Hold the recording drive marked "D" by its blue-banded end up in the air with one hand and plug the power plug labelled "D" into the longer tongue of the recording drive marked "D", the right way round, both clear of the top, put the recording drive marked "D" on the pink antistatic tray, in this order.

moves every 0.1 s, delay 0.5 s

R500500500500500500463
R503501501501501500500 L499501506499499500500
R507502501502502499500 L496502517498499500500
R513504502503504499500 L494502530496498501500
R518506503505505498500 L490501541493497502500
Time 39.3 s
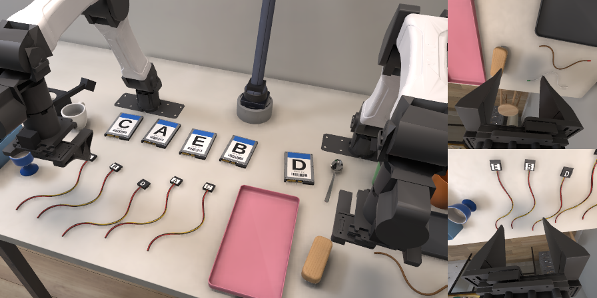C545 R424640387501600501595500469075 L565641342500600502595501470075

R523509504506506497500 L489501547491496502500
R527511505507507497500 L489502551491496501500
R530513505508508496500 L490505552492496501500
R531515504508508496500 L490506553493496501500
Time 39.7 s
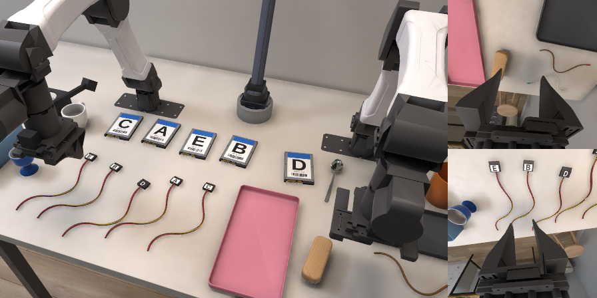C545 R425640387501600502594499467038 L564642347500600501596500471075

R530517505508508496500 L491508552493495500500
R529518505508508497500 L491510552493495500500
R527519504506507497500 L491513551493496501500
R524519503505505498500 L491515550493496501500
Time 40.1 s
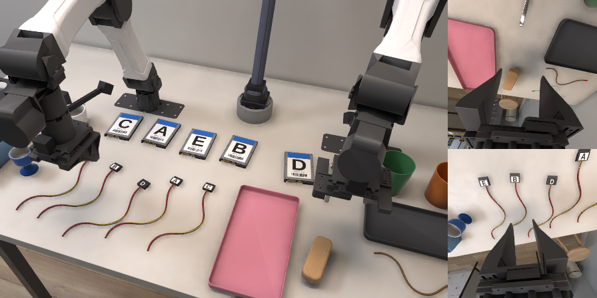C545 R434642388504600508591499459038 L559643365497599490597500475075

R520519503505504498500 L492518548493496500500
R518518503504504498500 L494520545494497500500
R515517503503503498500 L495520539495497500500
R513516502503502499500 L495518533496497500500
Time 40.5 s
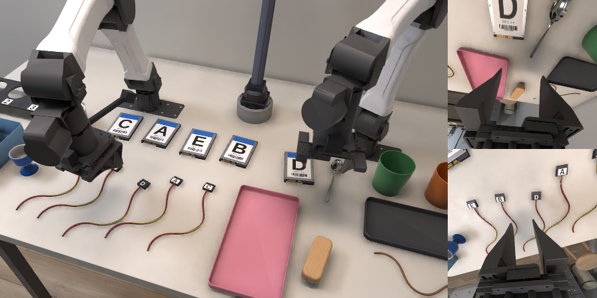C545 R445647389510598516586499450038 L555646386496598481598500480075

R511514502503502499500 L496515526497498500500
R509513502 L497513520497499500500
R507510502502501499500 L499510512
hold
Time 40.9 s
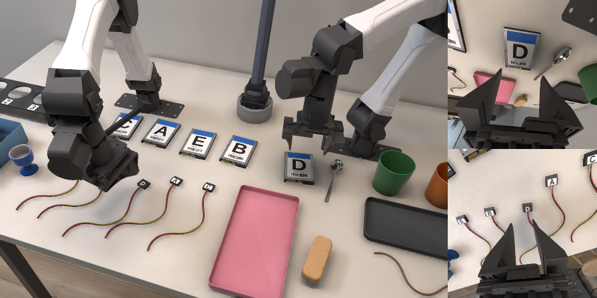C545 R453654390513597519583500445038 L551654407496596473599500484075

L501503501
hold
hold
R502506501503502499500 L503504499500498500500
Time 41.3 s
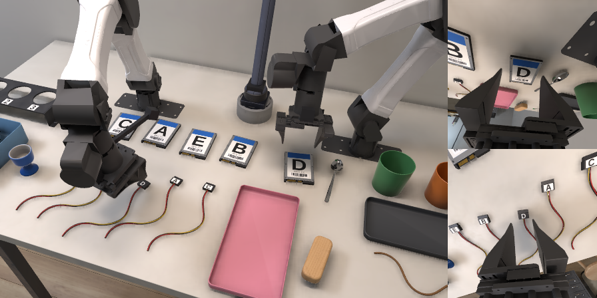C545 R455657391514597521582500443038 L549658415495595470599500486075

R502508502505504498500 L505506498502495500500
R502509502507504498500 L505509497502495499500
R501508501507505498500 L504512497501498499500
R499509499505504498500 L503511498501500499500
R499510499
R500509499
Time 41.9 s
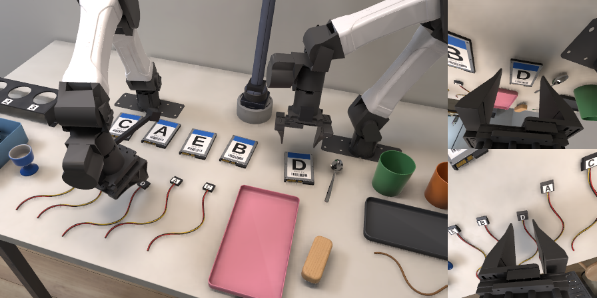C545 R455658391514597521582500443038 L550659415496595470599500487075

L501503501
R500505501
hold
hold
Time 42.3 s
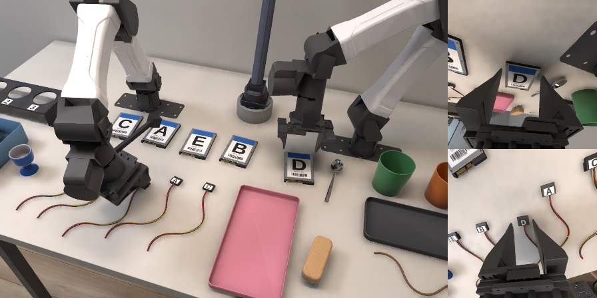C545 R456661392518594528579503439038 L551662414498596471599499490075

R500505502503501501500 L501504500
R500506501505501502500 L501508499
R499507501505500503500 L501509499
R500507499502500502500 L501508500
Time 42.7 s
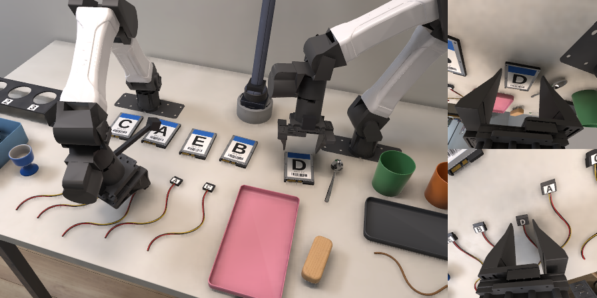C545 R456662391518594528579503439038 L551663414498596472600499490075

R501508499 L501508500
R501511499 L501510500
R501511502 L501510501
hold
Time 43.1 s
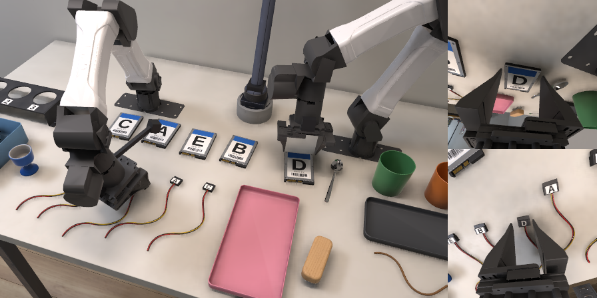C545 R456664391516594531579507439038 L551664414498596472600499490075

R501507503
hold
R501507503502500500462 L502504501501500499460
L502504501501500499460
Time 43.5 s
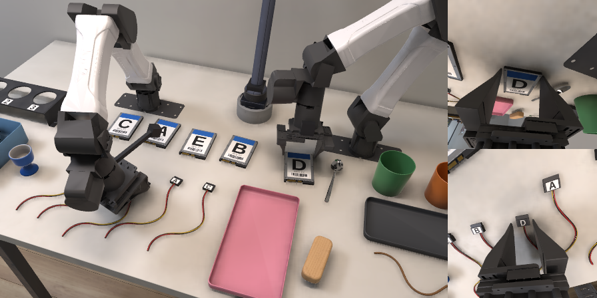C545 R455666391515594530579507439038 L551667414498596471600499490075

L502504501500500499460
L502504501500500499490
L502504500501499499490
L502504500501499499490
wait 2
